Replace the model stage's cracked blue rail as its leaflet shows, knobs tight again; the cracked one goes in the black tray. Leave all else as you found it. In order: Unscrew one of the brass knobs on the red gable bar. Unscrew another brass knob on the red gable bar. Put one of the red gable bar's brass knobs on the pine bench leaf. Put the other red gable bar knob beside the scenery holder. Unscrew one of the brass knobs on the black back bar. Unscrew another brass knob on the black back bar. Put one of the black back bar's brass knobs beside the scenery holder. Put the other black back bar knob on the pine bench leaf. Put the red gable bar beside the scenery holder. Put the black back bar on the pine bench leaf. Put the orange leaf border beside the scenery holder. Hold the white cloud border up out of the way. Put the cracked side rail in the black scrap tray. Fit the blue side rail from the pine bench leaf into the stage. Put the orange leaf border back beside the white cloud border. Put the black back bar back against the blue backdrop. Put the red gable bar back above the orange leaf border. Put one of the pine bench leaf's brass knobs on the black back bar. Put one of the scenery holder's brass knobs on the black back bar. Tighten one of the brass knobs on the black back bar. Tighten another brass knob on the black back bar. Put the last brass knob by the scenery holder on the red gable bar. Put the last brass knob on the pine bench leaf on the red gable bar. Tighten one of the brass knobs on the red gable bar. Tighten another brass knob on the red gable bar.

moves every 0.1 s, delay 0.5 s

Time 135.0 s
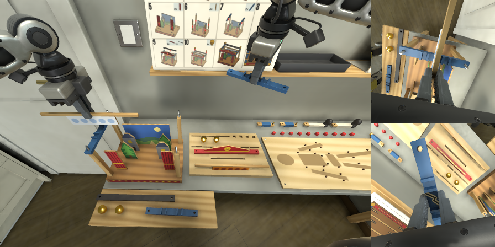C547 R559556350508599513449515415019e604515292 L426577329501600500502500600007e386538271 E493547

R549488528505484499500
R546493532506489499500
R538501535506495499500
R529508533506500498500
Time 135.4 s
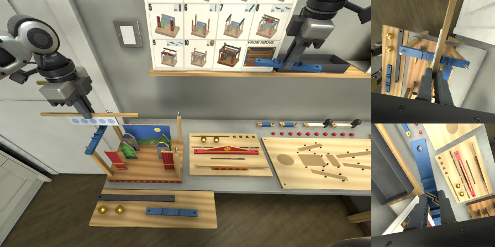C547 R581548358503598519482519403019e610515286 L426577329500600500502500600007e386538271 E493547

R518513524504501499500
R509515514503501499500
R503510506
hold
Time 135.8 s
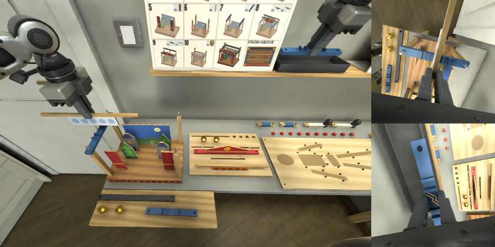C547 R602545371499596526499526404019e608515289 L426577329500600500502500600007e386538271 E493547

hold
hold
hold
R499502500
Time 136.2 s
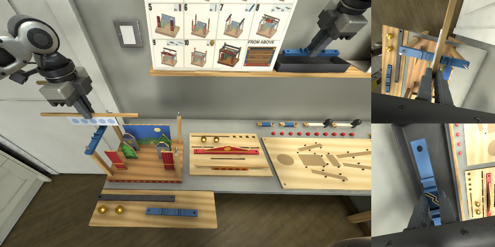C547 R607550378501595531498531405019e605517292 L426577329500600500502500600007e386538271 E493547

R499504501
R499505501
R499505501
R499505500
R499505500
R500505501
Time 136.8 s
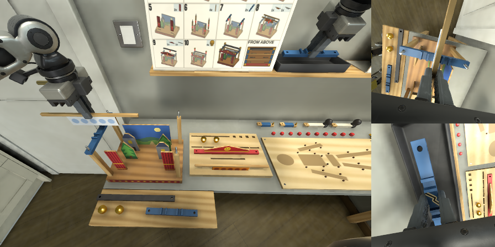C547 R607551379501595531498531405019e605517292 L426577329500600500502500600007e386538271 E493547

R500505501
R499505502
R499505502
R499505502
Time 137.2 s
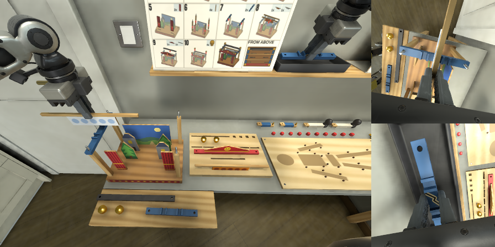C547 R606553379501595531498531405019e605518292 L426577329500600500502500600007e386538271 E493547

R500504503
R501504503
R500505502
R500505501
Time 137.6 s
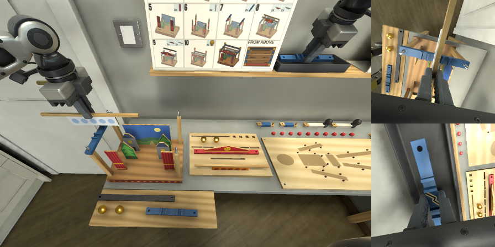C547 R606556380501595531498531405019e605519292 L426577329500600500502500600007e386538271 E493547

R500505500
R500505499
R500506500
R501506500
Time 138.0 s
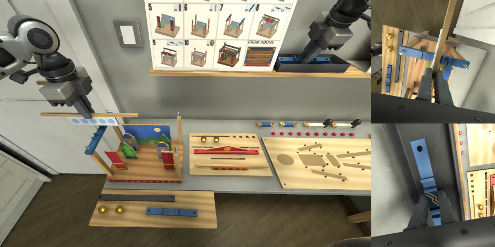C547 R606558381501595531498531405019e605520293 L426577329500600500502500600007e386538271 E493547

R500500500
hold
hold
R501500500500500500500
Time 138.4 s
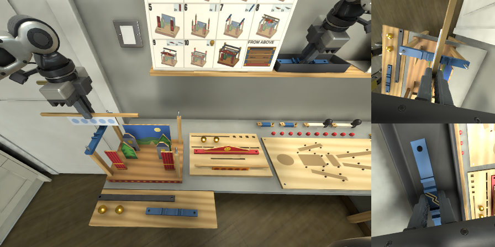C547 R606559381501595531498531405019e605520293 L426577329500600500502500600007e386538271 E493547

hold
R500500500
R500500500500500500515
R500498500500500500508
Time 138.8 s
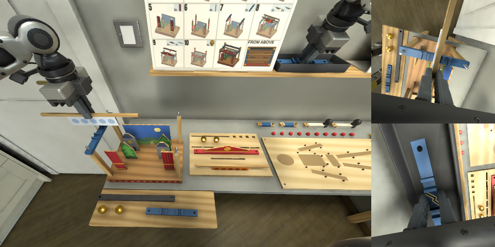C547 R606559381501595531498531405019e605520293 L426578329500600500502500600007e386538271 E493547

hold
R500499500
R500494499
R500484497
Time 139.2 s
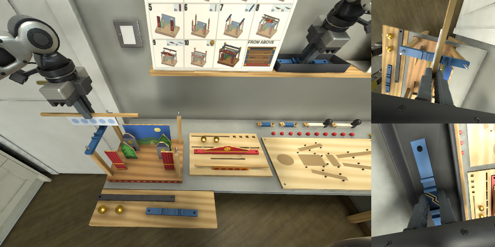C547 R606559381501595531498531405019e605520293 L426577329500600500502500600007e386538271 E493547

R500473496
R500465495
R493472489499499500507
R479493477498498500500
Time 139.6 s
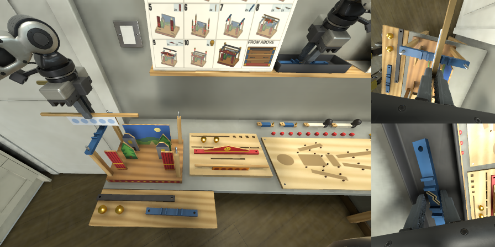C547 R606559381501595531498531405027e605520293 L426577329500600500502500600007e386538271 E493547

R468511467498497500500
R462518462498497501500
R459521461497497501500
R459522460496497500500
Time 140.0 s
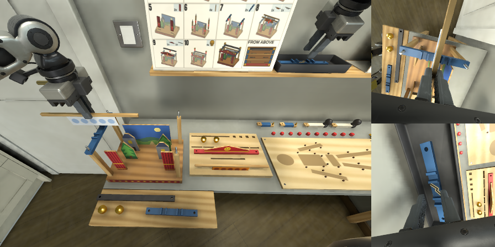C547 R606546378501595531498531405029e604515292 L426577329500600500502500600007e386538271 E493547

R460523460496497500500
R460524461496498501500
R460525462496498501500e504502494
R460526462497499500500
